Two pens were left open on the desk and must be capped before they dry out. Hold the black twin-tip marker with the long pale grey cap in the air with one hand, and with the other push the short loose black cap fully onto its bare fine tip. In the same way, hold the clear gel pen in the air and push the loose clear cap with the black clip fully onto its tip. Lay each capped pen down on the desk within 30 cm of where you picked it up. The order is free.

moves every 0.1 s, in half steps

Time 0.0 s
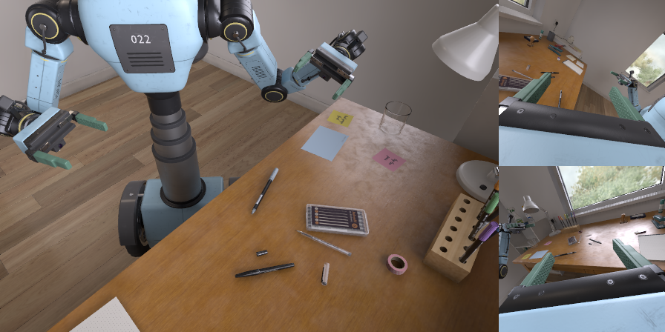C544 R420611378594507468467508406110e341648452 L546600429444508417421465550110e528645503

L500500500500500500460
L504502495502498501460
L510506489504494499460
L521512475511486499460
L530518459517478499460
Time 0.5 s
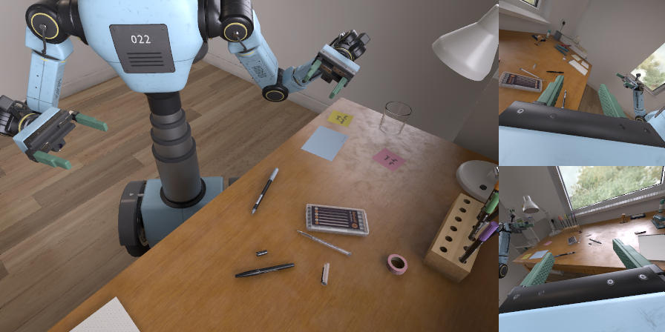C544 R420611378594507468467508406110e341648452 L549602425450513414417463542058e529644504

L536522446521474499464
L536524440523472499500
L533524435524472497500
L530526432524470497500
L526526431523470499500
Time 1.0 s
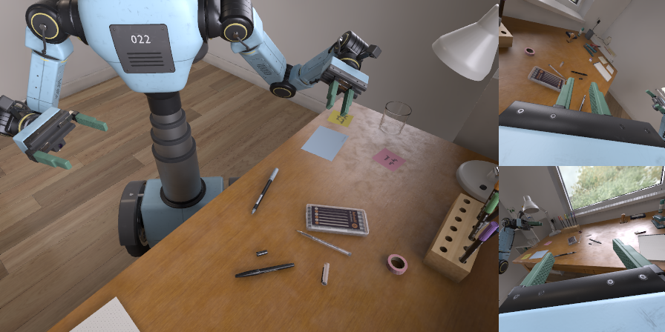C544 R420611378594507468467508406110e341648452 L558609408474533409410459511030e536640503

L523528430523470499500
L521528429524470497500e541480471
L517528428524470497500
L513528428523470499500
L510532430523470499500
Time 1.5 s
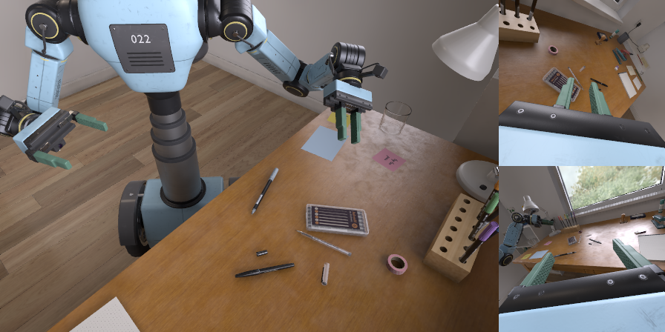C544 R420611378594507468467508406110e341648452 L562616391496551414410461482030e548634495

L508532431523470499500
L503532432525470500500
L498534434526470498500
L497534438524470497500e536466419
L493536443523470499500e524472413
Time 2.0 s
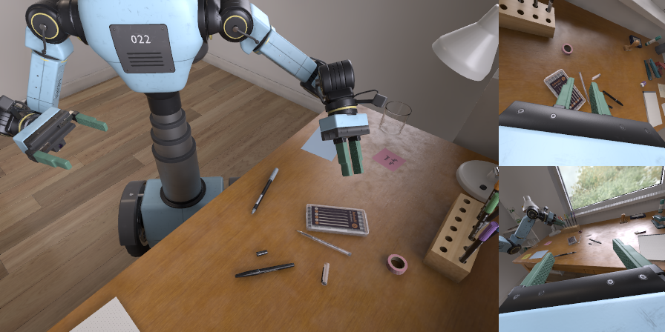C544 R420611378594507468467508406110e341648452 L563626372520570431420471447030e560624477

L492538447523470499500e510478409
L491538451524472497500e495490406
L485540455523472499500e484496407
L477542459523472499500e482490412
L478544465523472499500e482484419
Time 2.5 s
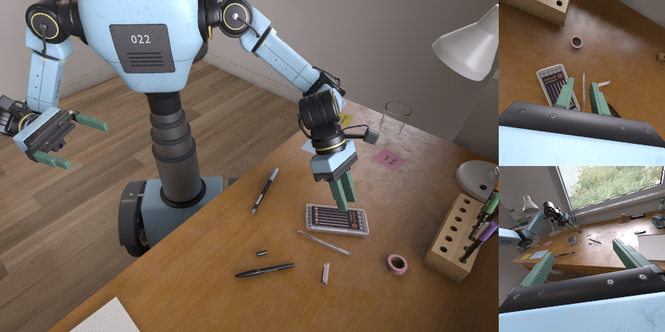C544 R420611378594507468467508406110e341648452 L559637359537582456437487423030e559621452

L475546473523472499500e478486426
L473546481523474499500e471492432
L473538485517480499500e475496448
L480528491509488499500e483498469
L489516496504496499500e492498487
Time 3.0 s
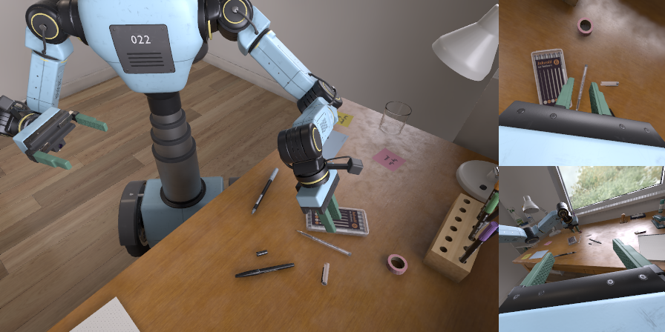C544 R420611378594507468467508406110e341649452 L553646355545586476453500412030e553618437

L494506498
hold
hold
hold
L505506497
L509514492e506492500
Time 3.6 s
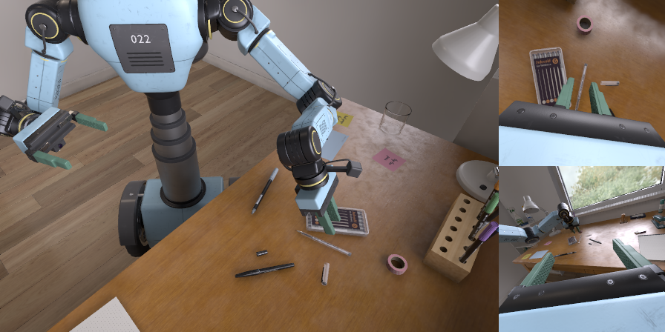C544 R420611378594507468467508406110e341648452 L553648354544586476452500412030e553618436

L515526486e509486499
L519534481500502500500e509484497
L518544483e506490500
L515546486e500498500
L509540490
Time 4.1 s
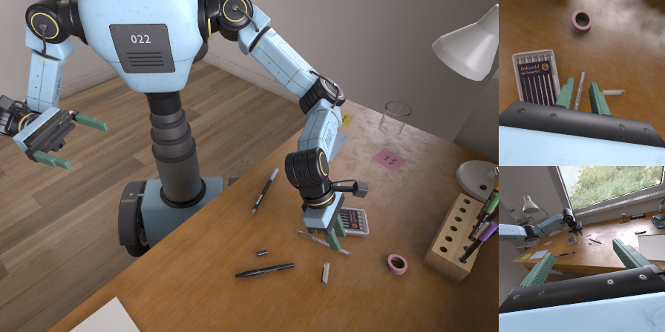C544 R420611378594507468467508406110e341648452 L557657350544587476452500412030e554616435

L504532495
L503524497
L501518498
L500512500
L500508500
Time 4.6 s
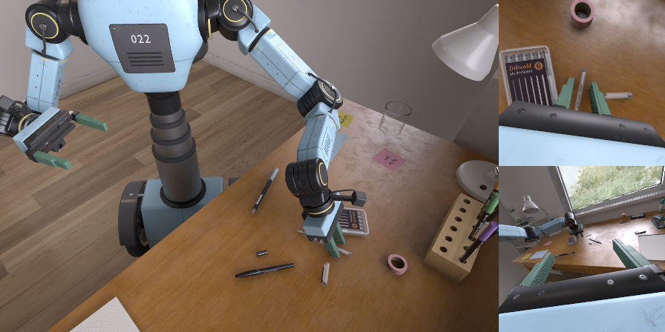C544 R419611378594507468467508406110e341648452 L558663350544586476451500413030e553617435

L500504500
hold
hold
hold
L500502500500500500470
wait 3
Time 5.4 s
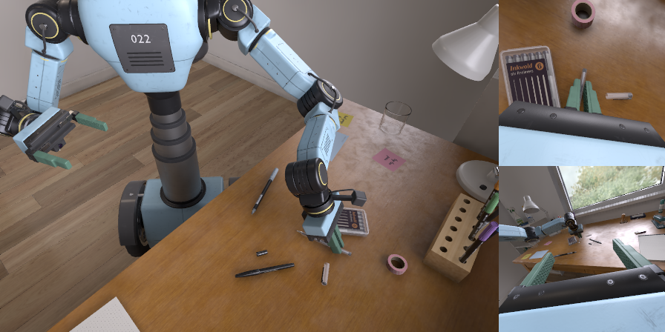C544 R420611378594507468467508406110e341648452 L558663350544586476452501412008e553617435

R501500498500500500460 L498498499
R506504496499498502460 L498486499
R509508492500496506460 L496472499500502500500
R518512485499492510460 L490462499500512500500
R526518479500490515460 L482460498500524500500
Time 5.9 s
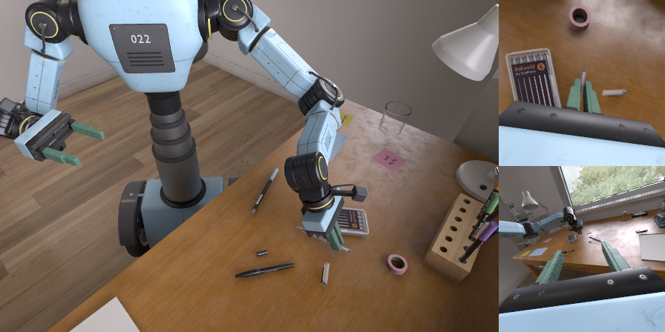C544 R422612376595511471470507405064e341647448 L557658350543586474448500414007e554616435

R531522476498488518466 L478464497500532500500
R529522474498486518500 L476472496499536502500
R529522474498486518500 L474476496499536502500
R531524474498486518500 L470478497500538500500
R529524474498486520500 L465480497498538499500
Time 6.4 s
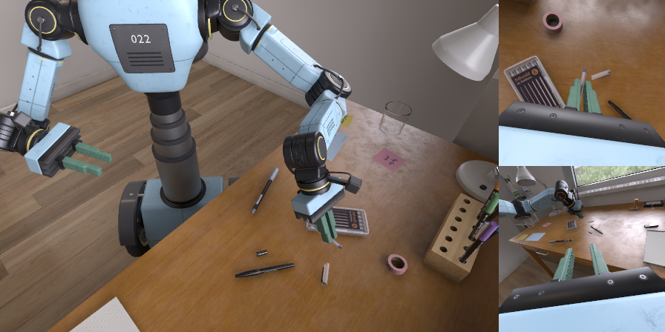C544 R430618370595526483482501402030e344643433 L550650349533587462424500435007e558612439

R529522474500488521500 L463482498498538499500
R530522472500488519500 L460484500500538500500
R530522472498488518500 L458486499500538500500
R528522473498486518500 L456488499500538500500
R528522473498486518500 L456490499499538502500
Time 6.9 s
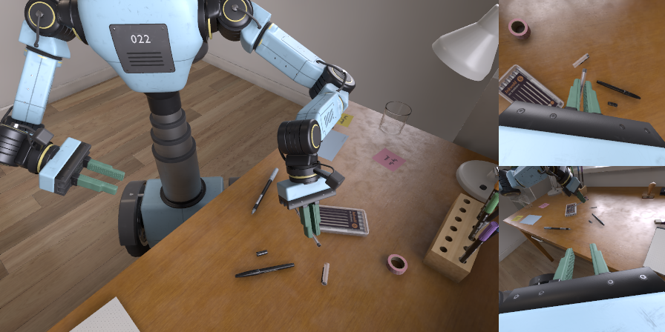C544 R439625363590543495495498400030e350637418 L539646348518586453406501466007e561610441

R529522474498488518500 L452492499499538502500
R529522474498488518500 L452494499500538500500
R528522473498486518500 L449496501500538500500
R528522471498486518500 L449496501500538500500
R528522471498488518500 L449498501500538500500
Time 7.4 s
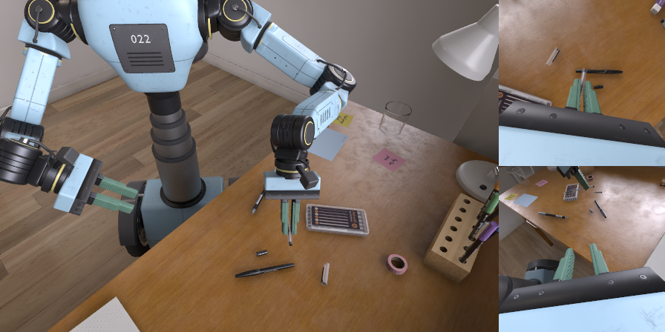C544 R447631356582557506509497400030e359629406 L526645348500587450400501501007e561609441

R528522473498488518500 L449500502499538502500
R528522473498488518500 L449502502499538502500
R528522471498486520500 L449504502500538500500
R528522471498486520500 L449506502500538500500
R528520471498488518500 L451508503500538500500
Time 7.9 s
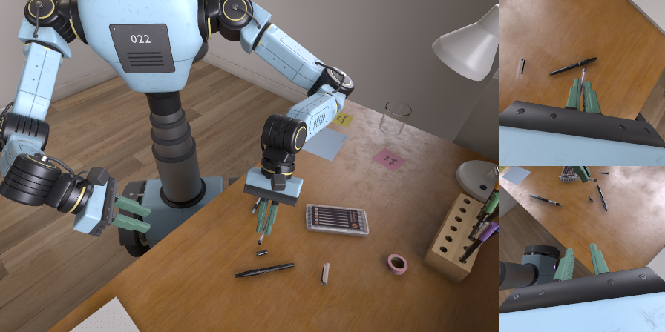C544 R454637348569571515523498403030e372618397 L512646349482587453407500536007e559610438

R528520473499488516500 L453508504499536502500
R525518474497488516500 L453510504499536502500
R519514479498492512500 L453512504500538500500
R513508487 L455512502500538500500
R506504494499500502500 L459514504500538500500
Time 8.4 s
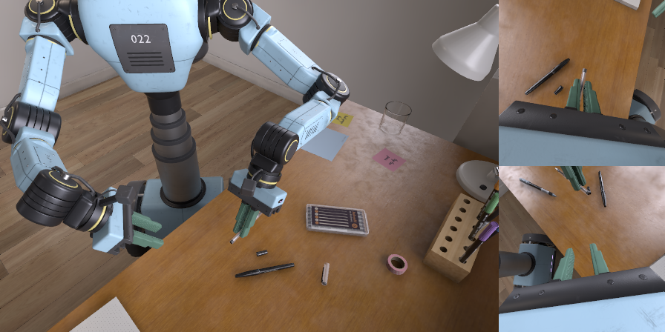C544 R460641343559578520531500405030e384608392 L499649350467587462425500566007e555612434

L461516504500538500500
L463516505499538502500
L465518505499538502500
L467520506500538500500
L471524505498536499500
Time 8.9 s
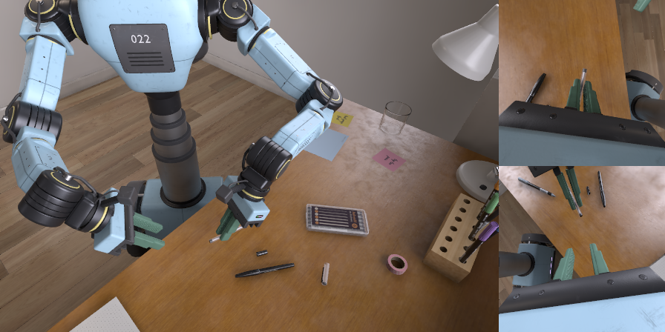C544 R460641343559579519531500405030e385608392 L490653351456586475450500587007e550614429

L472528503498530499500
L474534502500522500500
L480534502
L489532501
L496524501500500500500
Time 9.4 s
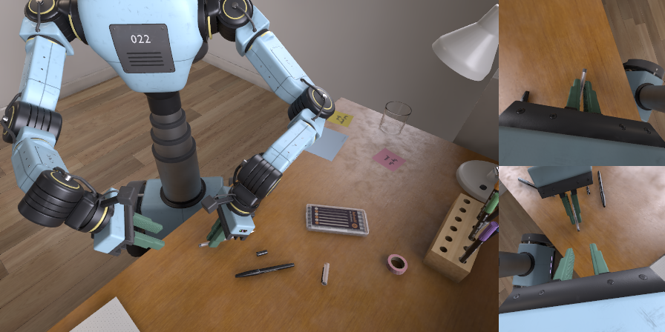C544 R460641342559579519531500405030e385608392 L483662352452586484469500595007e546617426

L497516501
hold
L500502500
hold
hold
L500502500
L500504500
L500506500
L500508500
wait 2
L500504500
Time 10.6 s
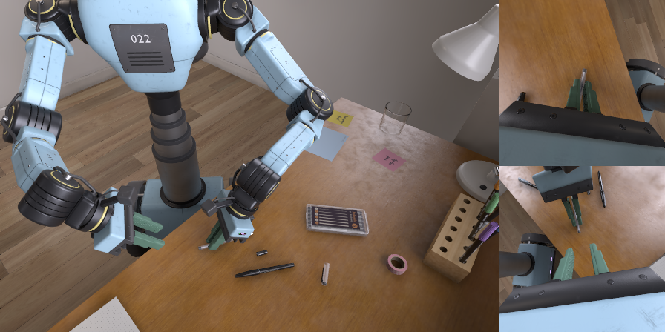C544 R460641343559579519531500405030e385608392 L483664352452586484469500595007e545618426

L500502500500500500522
hold
hold
hold
L501498498
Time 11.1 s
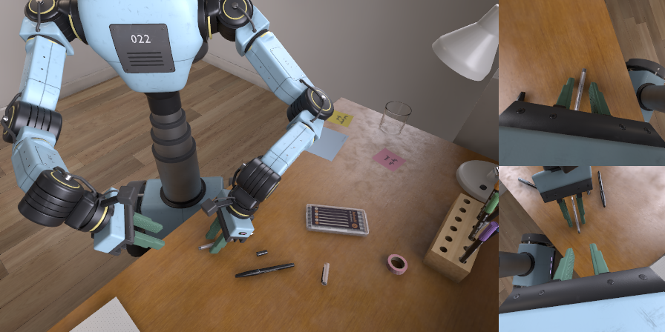C544 R460641343559579519531500405030e385608392 L483664352452586484469500595029e545618426

R506500502 L501486498
R513500504 L505468497500498500500
R524500510 L520446496500490500500
R533502515 L540430492500478500500
R538504519 L563426487500468500500
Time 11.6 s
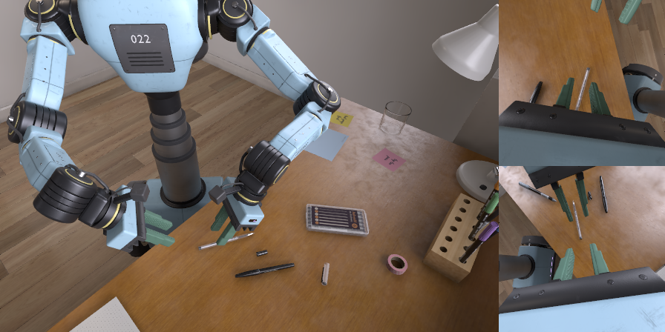C544 R466641345559578519531500405030e387608392 L489651351454586479458500591029e549614427

R538508519 L581436484503464499500
R536514518 L595448480503464499500
R535522515 L601460480502466501500
R527528513e524516512 L605472479500466500500
R522530509 L608480478501464498500
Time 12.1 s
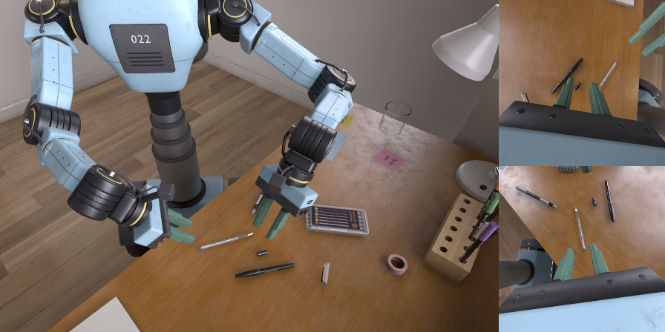C544 R475647349559579519531500405030e393610395 L516640345464587466431500572029e558606433

R513526504 L609490476501464498500
R506518502 L609498476501464498500
L602512478501462498500
L591522479500462500500
L571534481502462501500
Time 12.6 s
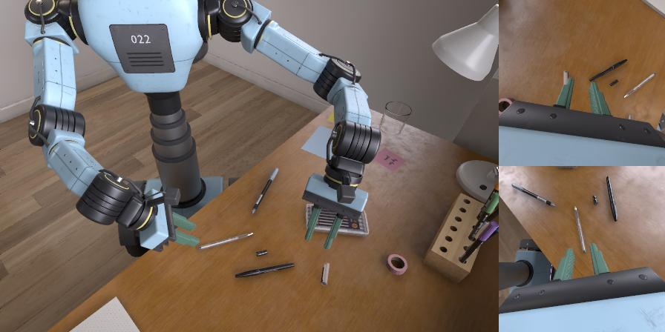C544 R476650350559579519531500405030e395611396 L542642339478587457410499544029e562603437

L551540485503466499500
L528538490501476498500
L512528495501486498500
L503516497
L499506497500498500500
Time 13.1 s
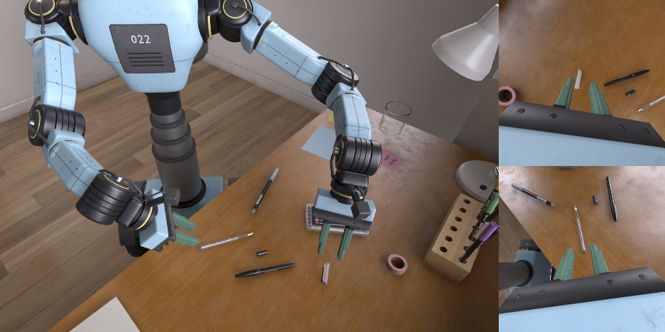C544 R476650350559579519531500405030e395611396 L548649337486588455404500529029e561605437

hold
hold
R508506502 L499506496
R517512506500498500500 L500516487
R529526509 L498532480
R532538510500496500500 L497544478
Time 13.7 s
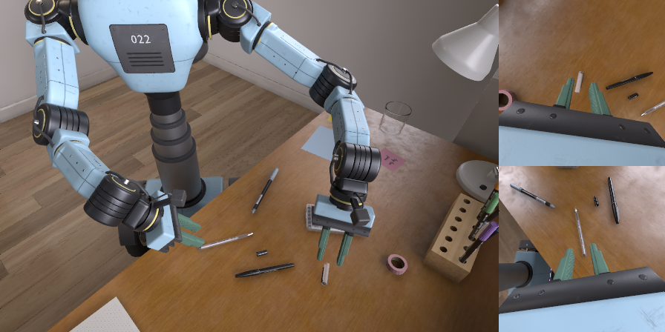C544 R479653351559579520532500405030e398611396 L548653335486588455404500529029e559606435

R527544509 L497546482
R517540506 L499542489
R508532502 L501532496
R502524501 L500524500
R500516500 L500514500
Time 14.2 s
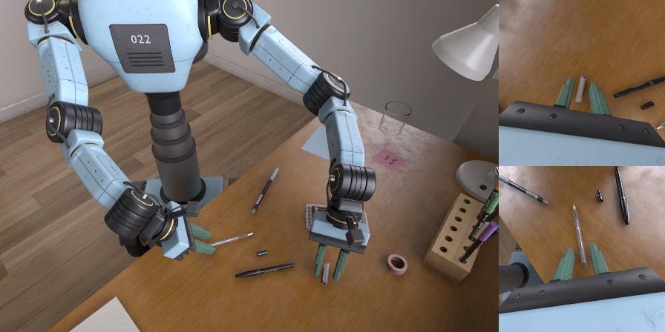C544 R483662352558579521533500406030e404611398 L547663332486588455404500529029e555610432

R500510500 L500508500
L500504500
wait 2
L500504500
R500502500
R500504500 L500506500
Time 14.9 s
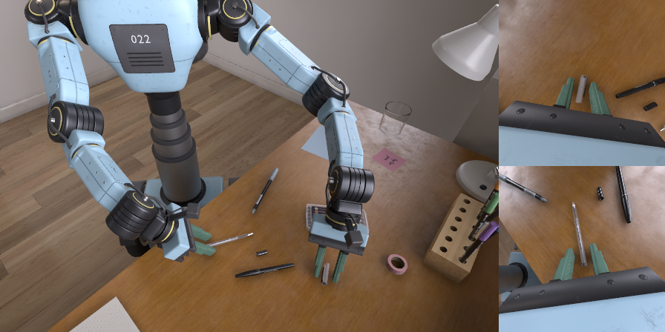C544 R483664352558579520533500406030e405611399 L547664332486588454404500529029e555611432

R500506500 L500508500
hold
hold
L500506500
R501502498500500500470 L500502500500500500470
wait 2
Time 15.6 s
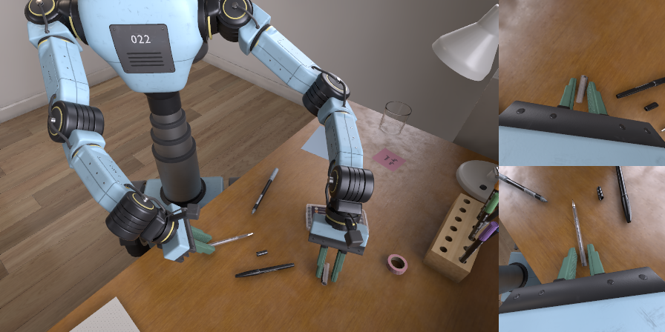C544 R483664352558578521533500406014e405611399 L548664333486588454404500529014e555611432

hold
hold
hold
R500498500 L498498499
R499486502 L498486499
R499470502500502500500 L497470497499498502500
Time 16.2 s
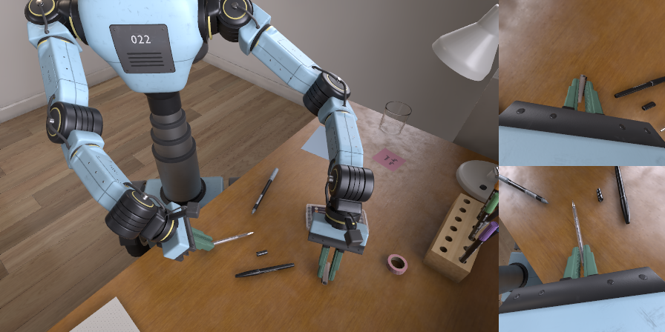C544 R483662352558579520533500405008e404611399 L547662332486588454404500529012e555610432

R497452503504512501500 L492452493499490508500
R497442503510522501500 L484446491501480517500
R494444504513530500500 L477450486501474521500
R492450506515534500500 L470458482500472525500
R490456505515536500500 L462466480500472525500
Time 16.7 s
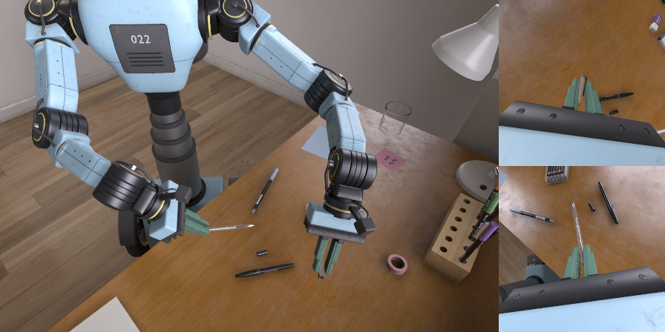C544 R482648353562578513509510401008e395614397 L541650329481585451402483509012e556608431

R490458505515536499500e475520505 L459472476500470525500
R489466507515536500500 L455478475498470525500
R490474505515536500500 L452484474498470525500
R490478505515536500500 L451492476500470525500
R491482503516536501500 L449496475500470525500
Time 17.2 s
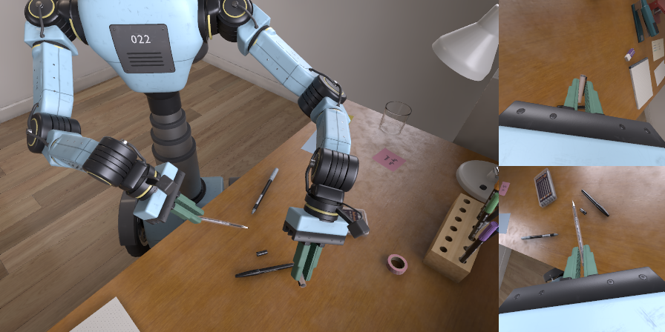C544 R479640354564577502475523406008e389619398 L529645322476580444410461482012e552610427

R491486501516536501500 L449500477500470525500
R491492501515536500500 L450502480500470525500
R494496500515536500500 L451506482498472525500
R495500496515536500500 L452508485498472525500
R501504492514536502500 L455510490500470525500
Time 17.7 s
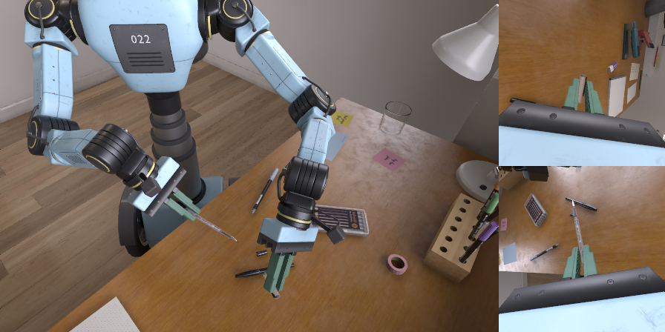C544 R477638354562578491445535424008e387622400 L515646317475573437430441460012e546615424

R501508490514536502500e514510509 L458512493501470523500
R504510489513534500500 L465510499501470523500
R507512485511532499500 L469510505501474523500
R509510484508524501500 L479506508499482516500
R510510489506514502500 L487506508499490508500
